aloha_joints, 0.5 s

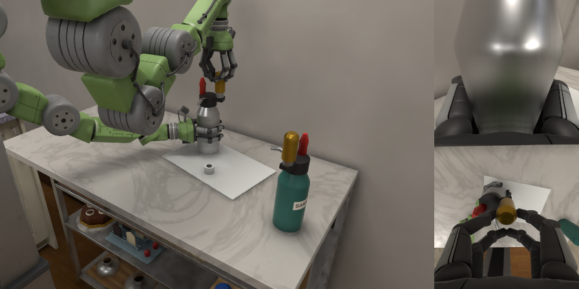R joints -10 27 80 9 113 156 -148, 595 -111 1210, 0 0 -100, 1 -100 0, 28, tips 19 -22 146, 18 22 146, -18 6 141, -18 -7 141. L joints -17 -3 43 30 132 -42 -26, 637 -102 1010, 68 -73 0, -73 -68 0, 30, tips 19 27 144, 18 -19 143, -18 -20 143, -18 19 143. Torso joints 841. Base. Camera -293 -674 1556, 74 46 -49, 54 -84 2
[-0.294, -0.058, 0.754, 0.515, 2.306, -0.726, -0.455, 0.24, 0.019, 0.027, 0.144, 0.018, -0.019, 0.143, -0.018, -0.020, 0.143, -0.018, 0.019, 0.143, -0.169, 0.475, 1.391, 0.162, 1.970, 2.724, -2.578, 0.22, 0.019, -0.022, 0.146, 0.018, 0.022, 0.146, -0.018, 0.006, 0.141, -0.018, -0.007, 0.141, 0.841, 0.000, 0.000, 0.000]

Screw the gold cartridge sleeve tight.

[-0.293, -0.066, 0.750, 0.541, 2.291, -0.720, -0.440, 0.12, 0.019, -0.002, 0.130, 0.017, 0.009, 0.133, -0.019, 0.009, 0.132, -0.019, -0.008, 0.134, -0.195, 0.548, 1.256, 0.244, 1.897, 2.805, -1.553, 0.10, 0.019, -0.006, 0.141, 0.018, 0.001, 0.138, -0.018, 0.002, 0.139, -0.018, -0.002, 0.139, 0.839, 0.000, 0.000, 0.000]
